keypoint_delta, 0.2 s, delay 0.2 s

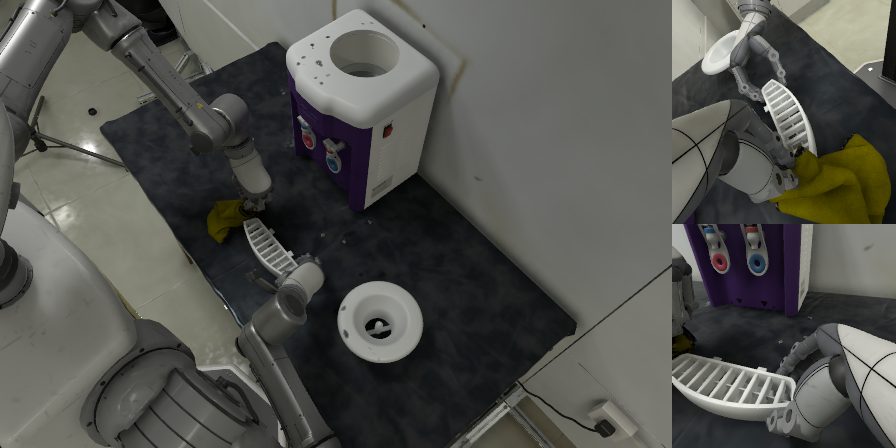R -92 1057 518, -36 82 44, 77 0 64, 39, tips 14 23 134, 24 77 136, 7 78 136, -12 71 131. L -195 1012 675, -16 98 12, -64 -20 75, 0, tips 16 -38 135, 26 -53 135, 9 -54 137, -11 -51 131. Base. Camera 1088, 1 85 52, 100 -1 0

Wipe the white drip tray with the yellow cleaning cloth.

R500500500511501510488501491t499518496i499490498m500494498r500500500 L471492570547509461547499461t505463482i493521490m497513493r500500501 B500500500
